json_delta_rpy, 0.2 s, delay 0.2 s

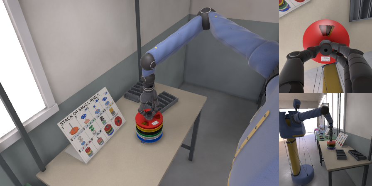R 696 -224 191, 0 1 -100, -43 -90 -1, 28, tips 0 -26 176, 15 25 178, -15 23 178. Base. Camera 208 611 1040, 45 -68 -58, -85 -52 -4

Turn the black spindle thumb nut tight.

{"arm": {"position": {"x": 1.7, "y": -0.7, "z": -1.0}, "rotation": {"roll": 0.3, "pitch": -0.1, "yaw": -20.5}, "grip": 0.08}}
